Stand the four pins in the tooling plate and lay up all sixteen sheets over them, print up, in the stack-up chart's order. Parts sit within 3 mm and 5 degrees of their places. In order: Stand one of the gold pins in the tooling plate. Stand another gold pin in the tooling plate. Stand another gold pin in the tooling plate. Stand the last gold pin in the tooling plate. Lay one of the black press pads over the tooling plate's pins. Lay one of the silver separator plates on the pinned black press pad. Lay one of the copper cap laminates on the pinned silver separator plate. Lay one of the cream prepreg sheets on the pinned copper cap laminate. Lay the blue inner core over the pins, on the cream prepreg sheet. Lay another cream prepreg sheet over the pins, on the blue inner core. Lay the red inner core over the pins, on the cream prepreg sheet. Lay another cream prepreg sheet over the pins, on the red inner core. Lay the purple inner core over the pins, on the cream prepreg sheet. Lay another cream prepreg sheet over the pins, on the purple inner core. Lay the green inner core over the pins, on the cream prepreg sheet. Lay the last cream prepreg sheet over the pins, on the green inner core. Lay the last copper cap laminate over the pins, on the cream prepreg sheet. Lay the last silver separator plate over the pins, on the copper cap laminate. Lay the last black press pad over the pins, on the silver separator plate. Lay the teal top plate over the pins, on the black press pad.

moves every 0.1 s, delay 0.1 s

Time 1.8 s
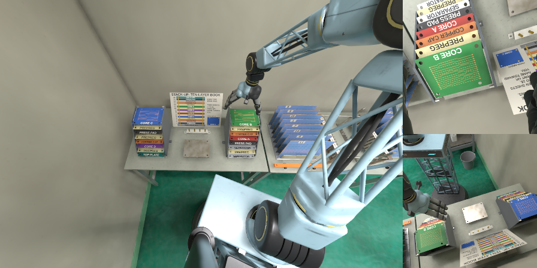C560 R558663385500600500407500537152t500408676i530590678m500590678r470590678e575517300 E522560

hold
R500499500t500503500i500497500m500497500r500497500
R500497500t500507500i500493500m500493500r500493500
Rt500510500i500490500m500490500r500490500
Rt500510499i500490499m500490499r500490499
Rt500509499i500490499m500490499r500490499
Rt500508500i500490500m500490500r500490500
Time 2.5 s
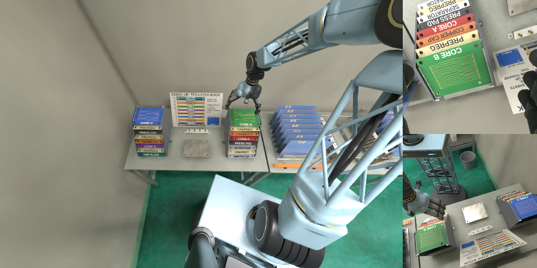C560 R558662385500600500407500537136t500419676i530578678m500578678r470578678e575517300 E522560

Rt500507500i500489500m500489500r500489500
Rt500507500i500489500m500489500r500489500
Rt500507500i500488500m500488500r500488500
Rt500507499i500489500m500489500r500489500
Rt500508499i500488500m500488500r500488500 B497500498
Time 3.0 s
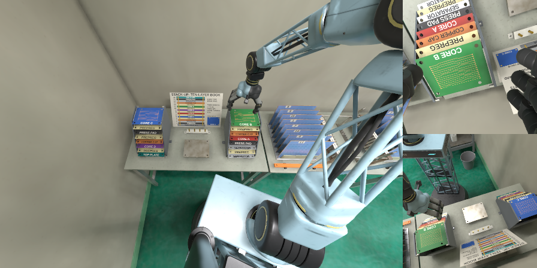C560 R558662385500600500407500537109t500429676i530561678m500561678r470561678e575517300 E522560

Rt500509499i500488500m500488500r500488500 B490500492
Rt500509500i500488500m500488500r500488500 B480500484
Rt500510500i500488500m500488500r500488500 B471501476
R501499498t500511500i500488500m500488500r500488500 B462501469
Rt500511500i500488500m500488500r500488500 B454502463
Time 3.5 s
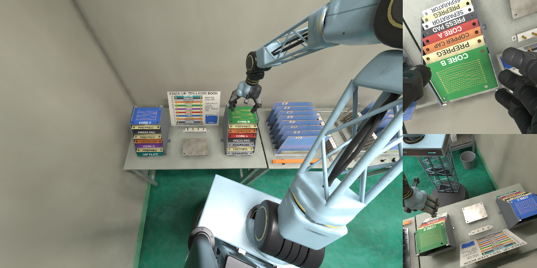C560 R558662385500600500407500537083t500440676i530546678m500546678r470546678e575517299 E522560

Rt500510500i500488500m500488500r500488500 B446502458
Rt500511500i500488500m500488500r500488500 B440502453
R500499499t500511500i500488500m500488500r500488500 B434503449
Rt500512500i500490500m500490500r500490500 B431503444
Rt500512500i500495500m500495500r500495500 B428504444
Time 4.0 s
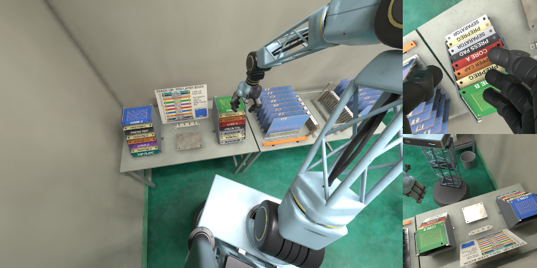C560 R559662385500600500407500537051t500455676i530528678m500528678r470528678e575517299 E522560

Rt500512500i500496500m500496500r500496500 B427504443
Rt500512500i500498500m500498500r500498500 B427504443
R500500499t500512500 B429504445
Rt500504499i500497499m500497499r500497499 B432503447
Rt500501500i500499500m500499500r500499500 B436503450
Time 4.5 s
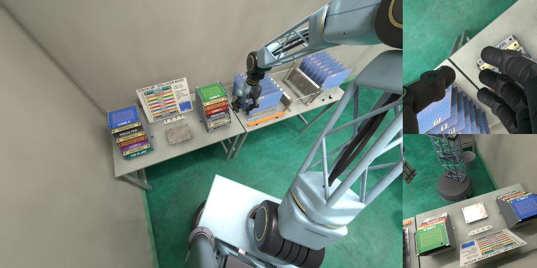C560 R559662385500600500407500537027t500471676i530522678m500522678r470522678e575517300 E522560

Rt500502500i500501500m500501500r500501500 B441503454
R500500501t500504499i500499500m500499500r500499500 B447502459
Rt500513496i500494498m500494498r500494498 B455502466
Rt500501500i500501500m500501500r500501500 B464501471
Rt500499501 B473501479
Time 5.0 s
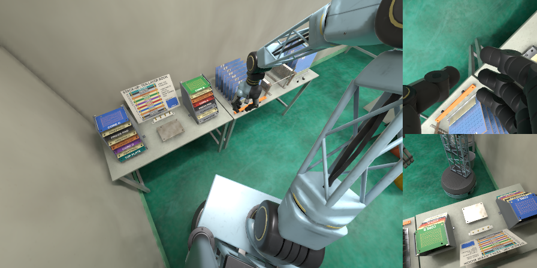C560 R559662385500600500407500537020t500477675i530520677m500520677r470520678e575517300 E522560

Rt500496502i500504501m500504501r500504501 B482501487
R499500501
B499501502
B501501511
B502501520
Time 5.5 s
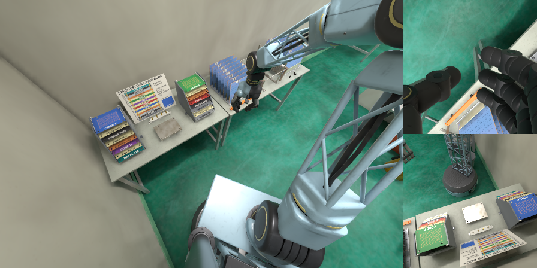C560 R558662385500600500407500537022t500476675i530521678m500521678r470521678e575517300 E522560

B502501530
R498500500 B503501538
B503501547
B504501555
R499500499 B504501562
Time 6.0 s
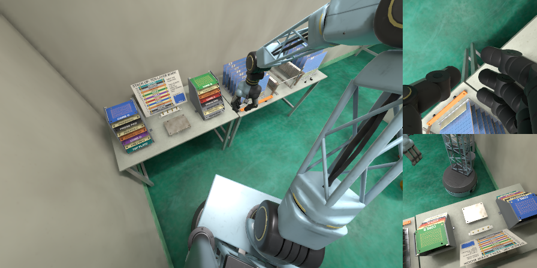C560 R558662385500600500407500537022t500476676i530521678m500521678r470521678e575517299 E522560

B504501567
R499500500 B504501572
B504501576
B504501579
B504501580
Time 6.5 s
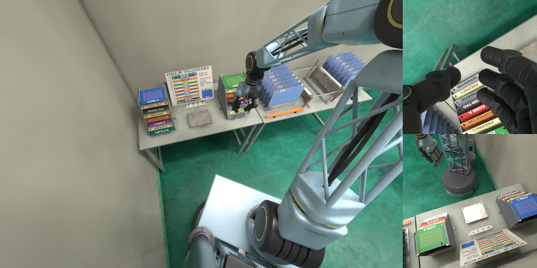C560 R558662385500600500407500537022t500476676i530521678m500521678r470521678e573517300 E522560

B505501580
B505501579
B504501577
B503501574
B503501570
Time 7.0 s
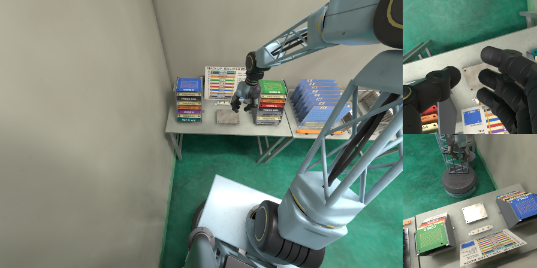C560 R558662385500600500407500537022t500476676i530521678m500521678r470521678e575517299 E522560

B504501565
B503501558
R501500500 B502501550
B502501543
B502501535
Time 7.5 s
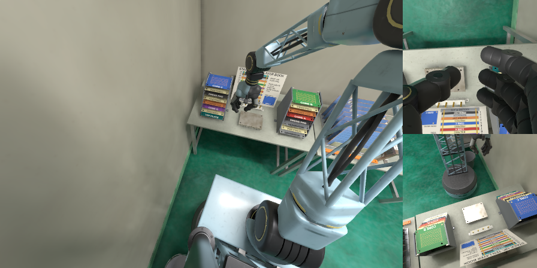C560 R558662385500600500407500537022t500476676i530521678m500521678r470521678e574517300 E522560

R501500501 B501501525
R502500500 B500501515
R502499499
hold
R501500500
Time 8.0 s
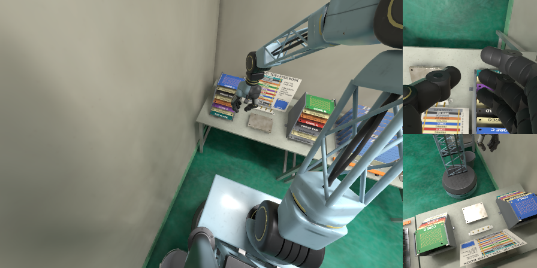C560 R558662385500600500407500537022t500476676i530521678m500521678r470521678e575517300 E522560

hold
hold
hold
B500500500
E490494
E465479
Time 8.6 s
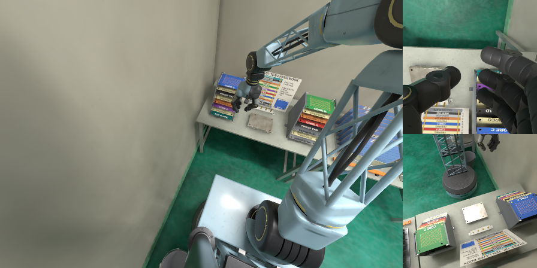C560 R558662386500600500407500536022t500476676i530521678m500521678r470521678e575517300 E521560

E433460
E409445
E403442
E420452
hold
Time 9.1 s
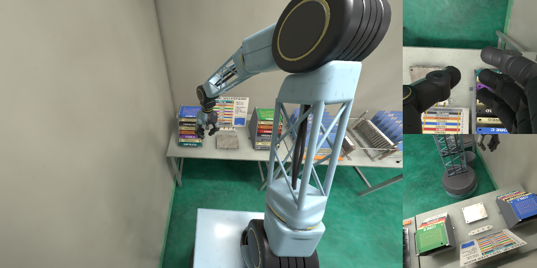C548 R499667393500600500400500501022t500476676i530521678m500521678r470521678e545521319 E501547

hold
hold
hold
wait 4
R500500501
R499500504500501500500
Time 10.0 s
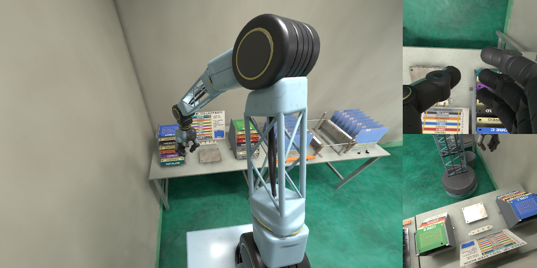C544 R479668391500600500401500488022t500476676i530521678m500521678r470521678e534523323 E494543

R499500509500503501500
R498500513500504501500
R498500517500504501500
R497500520500505501500
R497501524500507501500
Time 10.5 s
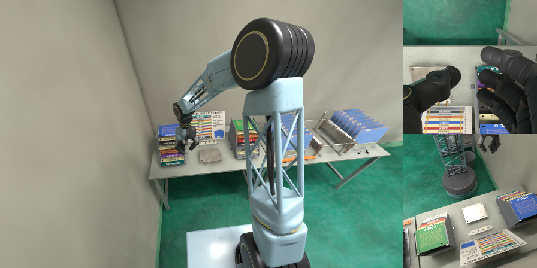C544 R478668396499600500400499493022t500476676i530521678m500521678r470521678e533525326 E494543

R497501527501508501500
R498502531501509502500
R498501534501510502500
R499502537500510502500
R499503540501511502500
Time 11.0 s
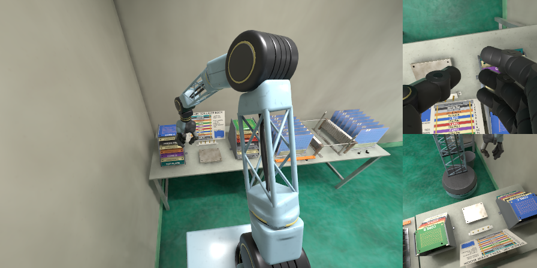C544 R476669413496600500401496510022t500476676i530521678m500521678r470521678e532532337 E494543

R501504542501512502500
R502504543501512502500
R503505544501512502500
R504506546501513502500
R506507546501514502500
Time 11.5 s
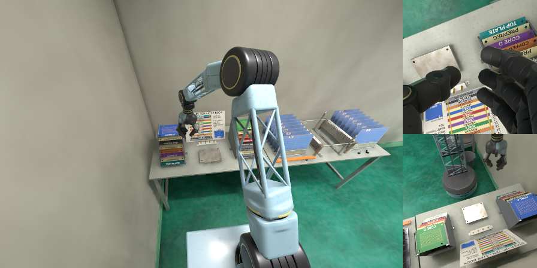C544 R477671433493600501404493529022t500476676i530521678m500521678r470521678e530540347 E494543

R507507546502514502500
R509508546502514502500
R509509545502514502500
R511510545502514501500
R511510543502513501500
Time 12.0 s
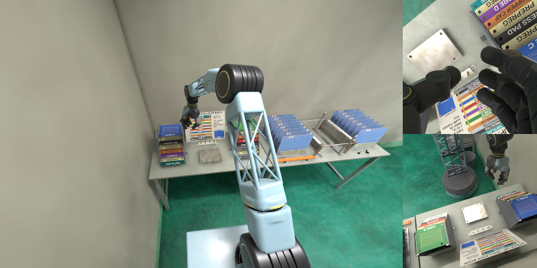C544 R480675457491600504415490552022t500476676i530521678m500521678r470521678e529554359 E494543

R512510541502513501500
R513510539502513502500
R513510537502513502500
R513510535502512501500
R512510532502512501500
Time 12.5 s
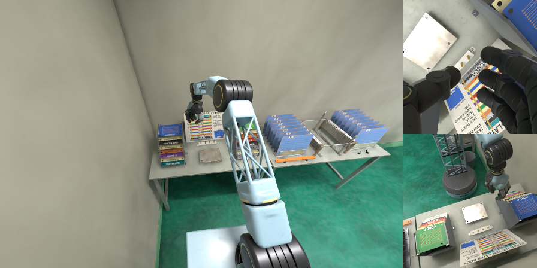C544 R486680478490599508430487570022t500476676i530521678m500521678r470521678e528570370 E494543

R511510530502511501500
R512510528502510501500
R511509525502509500500
R510509522502509500500
R508508520502509501500
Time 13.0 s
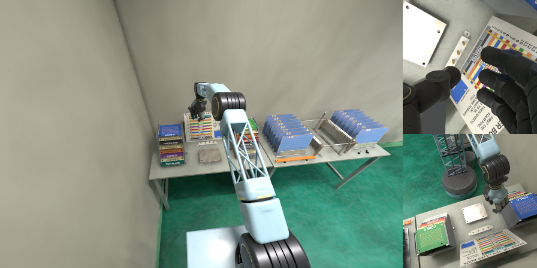C544 R492685493491599512445485582022t500476676i530521678m500521678r470521678e527586377 E494543

R508507518502508501500
R508507516502506500500
R506506513502505500500
R505506511502505500500
R505504510502505500500
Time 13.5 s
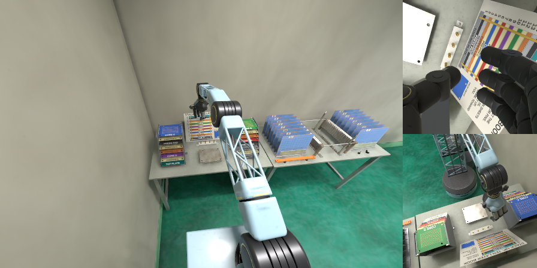C544 R496689502492599515456483588022t500476676i530521678m500521678r470521678e527597381 E494543

R504504508501504500500
R502503506501503501500
R502503504
R502501503501501500500
hold
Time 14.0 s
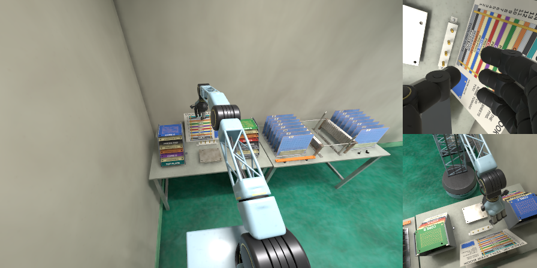C544 R498691506492598517462481591022t500476676i530521678m500521678r470521678e527603383 E494543

hold
hold
R500499500
hold
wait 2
R500502500
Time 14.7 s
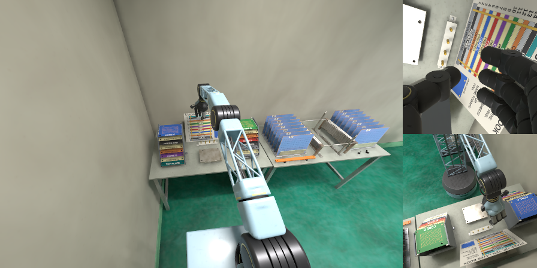C544 R498691507493598518462481591022t500476676i530521678m500521678r470521678e527603383 E494543

R500506500e497508500
R500512500e497513500
R500517499e499518500
R500520500e500521500
R501524500e500525500
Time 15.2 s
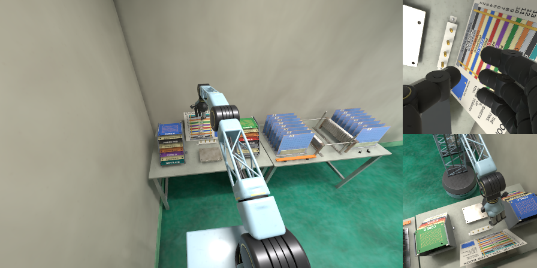C544 R498691507493598518462481591022t500476676i530521678m500521678r470521678e526603383 E494543

R500528500e500526501
R500530500e500527501
R500527499e500526501
R500524500e500524500
R500523500e500524500
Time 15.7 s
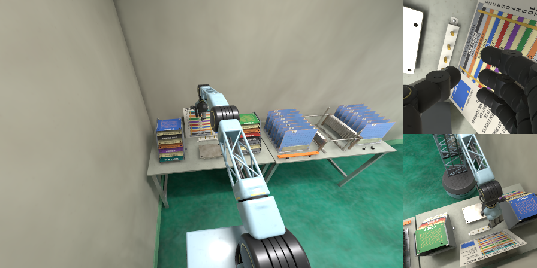C544 R498693507493598518462481591022t500476676i530521678m500521678r470521678e526604383 E494543

R500523500e500524500
R500523500e500524500
R500525499e500524500
R500525499e500524500
R500524500e500524500
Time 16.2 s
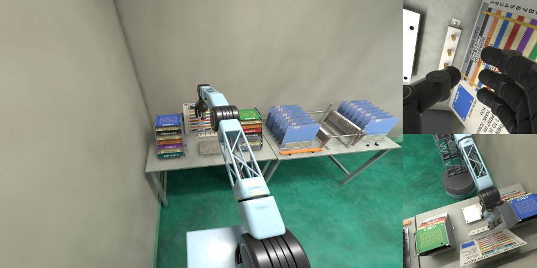C544 R498693507493598518462481591022t500476676i530521678m500521678r470521678e526604383 E494543

R501522500e500524500
R501523500e500525500
R500523500e500524500
R499523500e500524500
R500523500e500524500
